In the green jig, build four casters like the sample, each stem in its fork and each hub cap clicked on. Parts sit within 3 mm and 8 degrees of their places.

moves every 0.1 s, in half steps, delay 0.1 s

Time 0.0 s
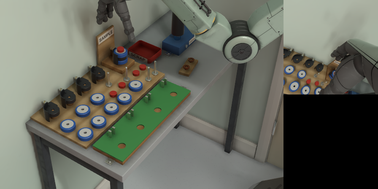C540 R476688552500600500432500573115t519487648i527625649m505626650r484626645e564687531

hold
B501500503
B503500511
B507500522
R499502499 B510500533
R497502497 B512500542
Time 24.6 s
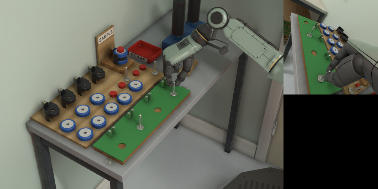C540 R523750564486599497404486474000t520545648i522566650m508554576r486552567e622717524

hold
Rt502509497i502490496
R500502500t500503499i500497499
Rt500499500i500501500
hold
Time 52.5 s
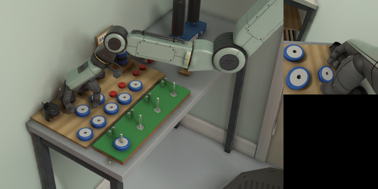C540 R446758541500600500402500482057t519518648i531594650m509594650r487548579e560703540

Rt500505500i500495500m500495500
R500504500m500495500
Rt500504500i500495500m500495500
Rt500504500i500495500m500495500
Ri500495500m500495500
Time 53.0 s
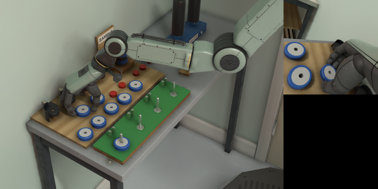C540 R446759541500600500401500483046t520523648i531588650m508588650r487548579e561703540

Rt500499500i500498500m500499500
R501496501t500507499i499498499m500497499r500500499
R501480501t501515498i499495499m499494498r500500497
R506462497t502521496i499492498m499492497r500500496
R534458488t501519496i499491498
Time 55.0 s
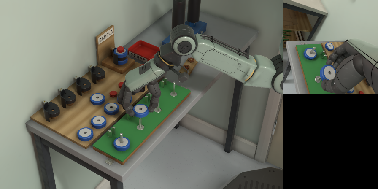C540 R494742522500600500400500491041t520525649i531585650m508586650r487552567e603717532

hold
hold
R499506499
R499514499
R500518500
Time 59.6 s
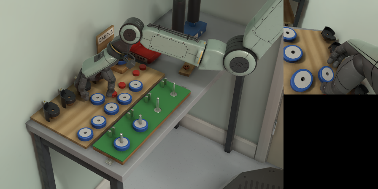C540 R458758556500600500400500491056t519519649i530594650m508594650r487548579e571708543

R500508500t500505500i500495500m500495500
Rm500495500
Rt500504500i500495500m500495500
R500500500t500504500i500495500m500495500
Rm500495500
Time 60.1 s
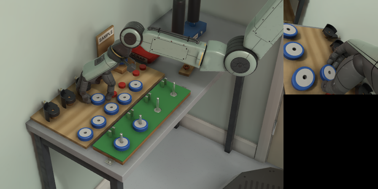C540 R458759556500600500400500491045t519523649i530588650m508588650r487548579e571708543

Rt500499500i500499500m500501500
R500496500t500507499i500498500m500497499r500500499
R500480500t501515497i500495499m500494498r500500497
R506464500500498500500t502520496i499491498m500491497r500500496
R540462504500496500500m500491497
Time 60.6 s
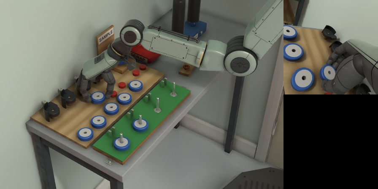C540 R458755556500600500400500491041t520526648i531586650m508587650r487548577e571708543

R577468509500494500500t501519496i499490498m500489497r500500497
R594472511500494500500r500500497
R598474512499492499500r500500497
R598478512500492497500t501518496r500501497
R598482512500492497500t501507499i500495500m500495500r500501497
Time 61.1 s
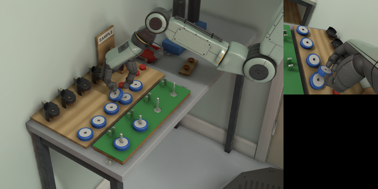C540 R482747559499600500401499485014t521543645i530577648m508576647r487549572e590714541

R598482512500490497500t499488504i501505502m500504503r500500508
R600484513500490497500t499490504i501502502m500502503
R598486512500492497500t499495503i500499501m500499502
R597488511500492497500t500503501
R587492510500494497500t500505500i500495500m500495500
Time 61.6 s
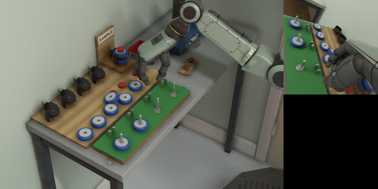C540 R510742562499600500403499477019t520537649i530576650m508575650r487549580e608717535

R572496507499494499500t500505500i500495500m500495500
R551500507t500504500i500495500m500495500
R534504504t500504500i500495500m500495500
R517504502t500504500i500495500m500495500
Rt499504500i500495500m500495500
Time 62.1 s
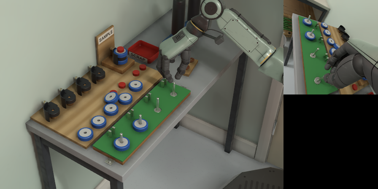C540 R522742563499600500403499474005t520544649i531568650m508567650r487549580e616717530

Rt499504500i500495500m500494500
Rt500504500i500495500
R496502499t500498500i500502500m500504500
R473502497t500494500i500507500m500509500
R446502493500502500500t500490500i500511500m500512500
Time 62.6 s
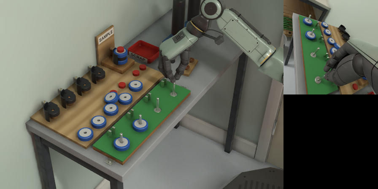C540 R520742563500600500403500474002t519545649i531566650m508567650r487549580e614717531

R423504489500506500500t500489500i500512500m500511500
R409506486500508500500t500490500i500510500m500510500
R402506485500508500500t500493500i500507500
R402506485501510501500
R402506485500510503500
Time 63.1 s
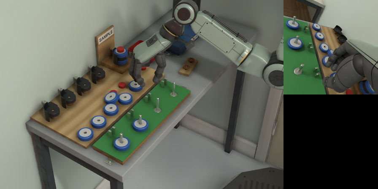C540 R495744559501600500402501481029t519532649i531580650m508580650r487549580e598716539

R402506485500508503500
R403508486500508503500
R406510486500510503500
R418510489500508503500
R430510490500506503500
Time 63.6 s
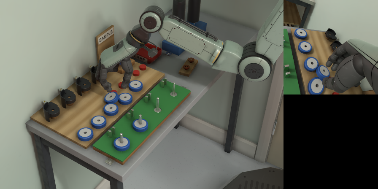C540 R469747555501600500401501489030t519532649i531581650m508581650r487549580e579711542

R450512492
R470510497501502501500
R487506499
hold
R500500500499500501500
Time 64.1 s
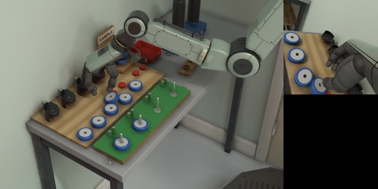C540 R461749554501600501400501491030t519532649i531581650m508581650r487549580e573709542

hold
hold
R503514500
R504526498
R503528500
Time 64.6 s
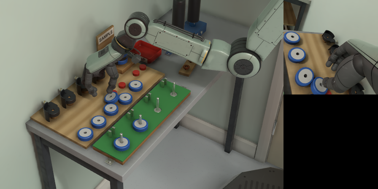C540 R462752554500600500400500491030t519532649i531581650m508581650r487549580e574709542

R500522500
R494514500
R490516499
R486520500
R483510501
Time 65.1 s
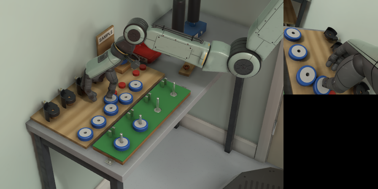C540 R460755554500600500400500491031t520530649i531581650m508581650r487549580e572709542

R479510499
R472510501t500502500
R472510501
R480510501t500504500
R490504502t500506499
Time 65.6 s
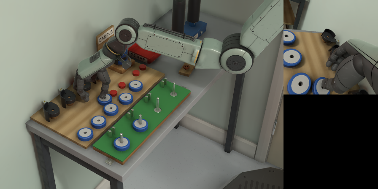C540 R454755554501600500400501491033t519528649i531581650m508581650r487549580e566706543

R497496500
R500492500t500505499
R504488501t500499500i500501500m500501500
R514490502t500493501i500505500m500505500
R523494502t500489501i500508500m500508500
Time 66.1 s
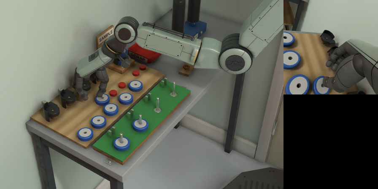C540 R455754554500600500400500491031t519532649i531582650m508582650r487549580e567706543

R524498503t500488500i500510500m500510500
R520500502t500491500i500508500m500508500
R513500501
R507500501
hold
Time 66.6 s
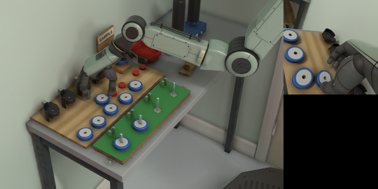C540 R459753555500600500400500491055t519519649i531593650m508593650r487549580e572708542

hold
hold
R504504501
R509510503
R511516502
R509518503
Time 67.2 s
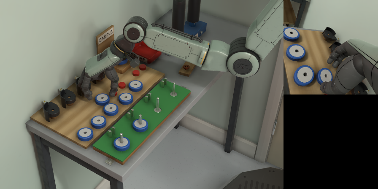C540 R461755555500600500400500491055t519519649i531593650m508593650r487549580e573709542

R504518501
R503516500
R503512500
R500506500t500504500i500498500m500498500
Rt500507500i500495500m500494500
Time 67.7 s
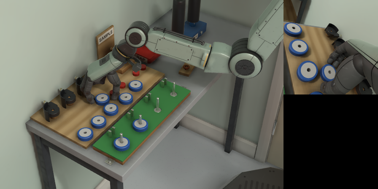C540 R462759556500600500400500491054t519520649i531593650m508593650r487549580e574709542

Rt500507500i500495500
R500502500t500506500i500494500m500494500
Rt500500499i500494500m500499500
Rt500504499i500498500m500498499
Rt501513498i499496499m500495498r500500497
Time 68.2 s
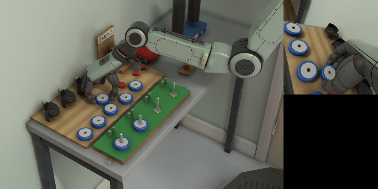C540 R462759556500600500400500491044t519524649i531587650m508587650r487549580e574709542

Rt502521496i499494498m500492497r500500496
Rt502521495i499492498m500491497
R504488501i499490498m500490497r500500497
R511468502r500500497
R534458504500498500500t501519496r500500497
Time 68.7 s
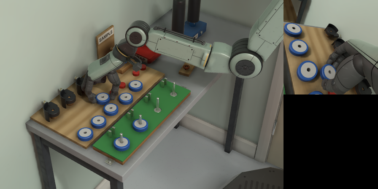C540 R463756556500600500400500491041t520527648i531588650m508587650r487549575e575710542

R565460509500496500500r500500497
R591466511500492500500r500501497
R602472513499490499500
R605476513500490497500r500501497
R607478515500490497500
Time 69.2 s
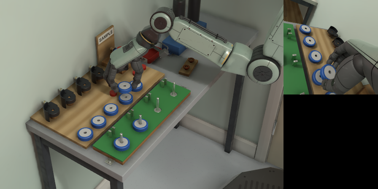C540 R487747559499600500401499484041t520527648i531588650m508587650r487550570e593715540

R608480513500490497500
R608482513500490497500r500501498
R602486513500492497500
R592490512500492497500
R573496510500494497500
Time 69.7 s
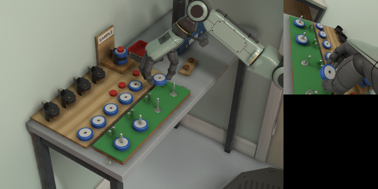C540 R515742562499600500403499475041t520527648i531588650m508587650r487551567e612717533

R550504505
R530506503
hold
R501500501
hold
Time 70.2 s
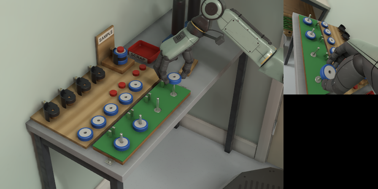C540 R522742563500600500403500474041t520527648i531588650m508587650r487551567e616717530

hold
R501506501
R501514501500498500500
R501518501
R501516501
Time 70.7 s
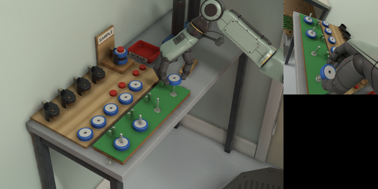C540 R523745563500600500404500474041t520527648i531588650m508587650r487551567e616717530

R500510500
hold
hold
hold
R500520500
R501540499t501514497i499492498m500493498r500501500
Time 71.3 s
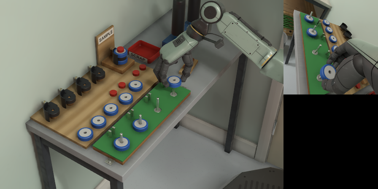C540 R522747563500600500404500474041t520527648i531588650m508587650r487551567e617717529

R501546499t500505499i500497499m500497499r500501500
R500540500t500499500i500501500m500501500r500499500
R500530500r500499500
R500518500i500501500m500501500
Rt500499500i500501500m500501500
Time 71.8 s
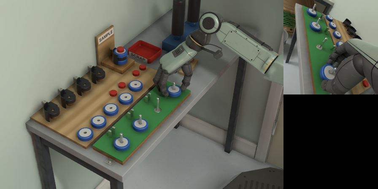C540 R523757563500600500404500474045t520524649i531589650m508588650r487551567e619717528

R500502500t500497500i500503500m500503500
Rt500493500i500506500m500506500r500499504
Rt500495500i500505500m500505500r500499506
Rt500496500i500502500m500502500r500497508
R500496500t500499500r500499507
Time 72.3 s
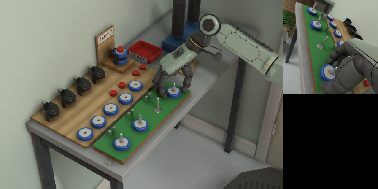C540 R523758563500600500404500474056t519519649i531595650m508594650r487550572e620717528

R500474500r500499506
R500448500
R497436500r500500502
R490438499499502499500
R467454494499504499500
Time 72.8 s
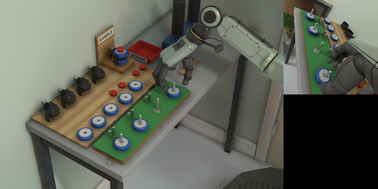C540 R522746563500600500403500474057t519518649i531594650m508594650r487548579e616717530

R439472489500504500500
R417490486500504500500
R405502485500506500500
R400510484499506501500
R403514484499506501500
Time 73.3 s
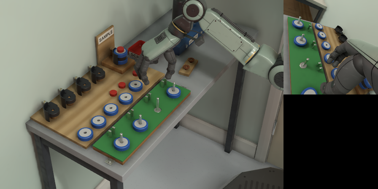C540 R502742560501600500402501479057t519518649i531594650m508594650r487548579e600716538

R415518486
R429520488500504503500
R450520492
R470518494
R486510498
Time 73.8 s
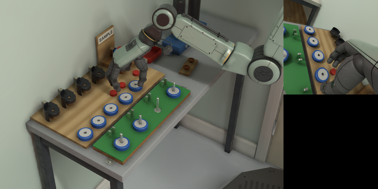C540 R482747557501600500402501482057t519518649i531594650m508594650r487548579e588714541

R497504500
hold
hold
R501520501
R501540501
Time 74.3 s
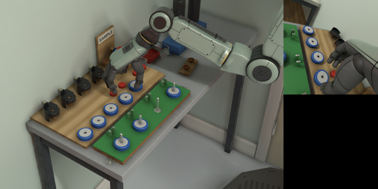C540 R481748556500600500402500482057t519518649i531594650m508594650r487548579e589714540

R503544500
R501538501
R500528500
R500516500t500502500i500498500m500498500
R500508500t500505500i500495500m500495500
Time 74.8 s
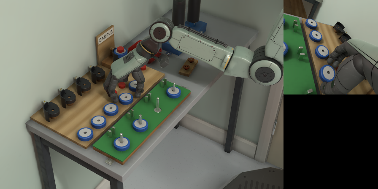C540 R482759557500600500402500482056t519518649i531594650m508594650r487548579e591715540

Rt500505500
Rt500504500i500495500m500495500
Rt500504500i500495500m500495500
Rt500504500i500495500m500495500
Rt500499500i500495500m500501500
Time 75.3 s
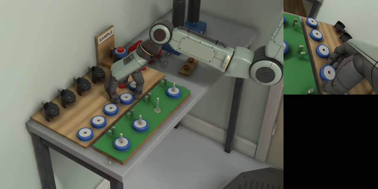C540 R482759557500600500402500482044t520523649i531587650m508587650r487548579e591715540

R500498500t500504499i499499500m500498499
R500478500t501512498i499496499m500495498r500501497
R506458497t502520496i499493498m499491497r500500496
R533450482500498500500t502520496i499492498
R564452467500494500500t501519496i499491498m500490498r500500497
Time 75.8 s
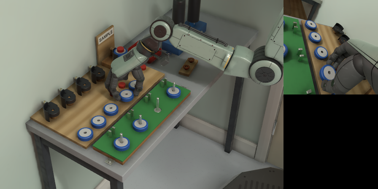C540 R483753556500600500402500482041t520525648i531586650m508586649r487549576e593715539

R578456460500492500500i499490498r500500497
R578462460500492500500r500500497
R569472464500492497500r500501497
R560480468500494497500r500501497
R543492477499496499500
